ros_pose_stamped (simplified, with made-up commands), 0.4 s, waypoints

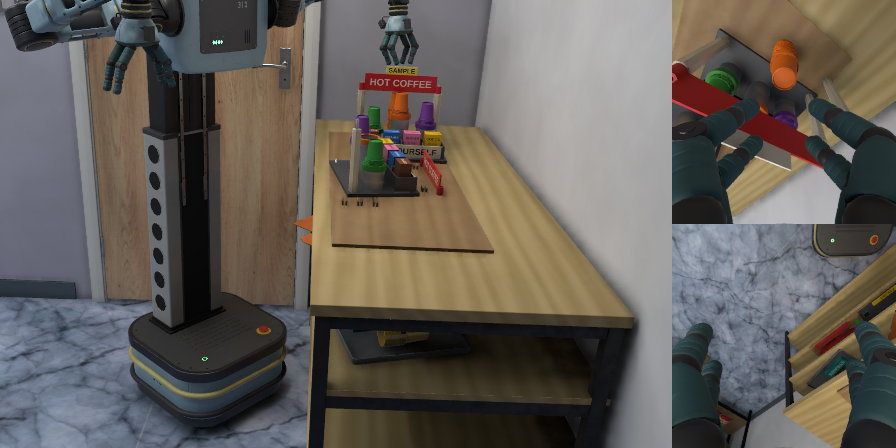R 318 -411 309, 0 0 -100, 0 100 0, 112, tips 19 -66 131, 19 66 131, -19 66 131, -19 -66 131. L 281 545 269, 17 -4 -98, 21 98 0, 39, tips 19 27 131, 19 -28 131, -19 -27 131, -19 28 131. Base. Camera 1597 -1224 619, -61 70 -39, 74 67 6
right_pose: {position: {x: 0.3184, y: -0.4108, z: 0.3086}, orientation: {x: -0.001, y: -1.000, z: 0.000, w: 0.000}}
right_gripper: {position: 0.1117}
right_thumb: {thumb_x: 0.0186, thumb_y: -0.0659, thumb_z: 0.1311}
right_index: {index_x: 0.0186, index_y: 0.0658, index_z: 0.1312}
right_middle: {middle_x: -0.0186, middle_y: 0.0658, middle_z: 0.1312}
right_ring: {ring_x: -0.0186, ring_y: -0.0658, ring_z: 0.1312}
left_pose: {position: {x: 0.2809, y: 0.5449, z: 0.2690}, orientation: {x: 0.104, y: 0.991, z: -0.010, w: 0.086}}
left_gripper: {position: 0.0388}
left_thumb: {thumb_x: 0.0189, thumb_y: 0.0274, thumb_z: 0.1308}
left_index: {index_x: 0.0186, index_y: -0.0276, index_z: 0.1310}
left_middle: {middle_x: -0.0186, middle_y: -0.0270, middle_z: 0.1310}
left_ring: {ring_x: -0.0186, ring_y: 0.0277, ring_z: 0.1312}
base: {forward: 0.0000, left: 0.0000, turn_left: 0.000}

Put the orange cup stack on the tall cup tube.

right_pose: {position: {x: 0.3183, y: -0.4104, z: 0.3087}, orientation: {x: -0.001, y: -1.000, z: 0.000, w: 0.000}}
right_thumb: {thumb_x: 0.0186, thumb_y: -0.0658, thumb_z: 0.1312}
right_index: {index_x: 0.0186, index_y: 0.0657, index_z: 0.1312}
right_middle: {middle_x: -0.0186, middle_y: 0.0657, middle_z: 0.1312}
right_ring: {ring_x: -0.0186, ring_y: -0.0657, ring_z: 0.1312}
left_pose: {position: {x: 0.2810, y: 0.5461, z: 0.1326}, orientation: {x: 0.104, y: 0.991, z: -0.009, w: 0.087}}
left_thumb: {thumb_x: 0.0185, thumb_y: 0.0267, thumb_z: 0.1308}
left_index: {index_x: 0.0186, index_y: -0.0264, index_z: 0.1309}
left_middle: {middle_x: -0.0186, middle_y: -0.0268, middle_z: 0.1310}
left_ring: {ring_x: -0.0186, ring_y: 0.0282, ring_z: 0.1310}
base: {forward: 0.0000, left: -0.0001, turn_left: 0.000}
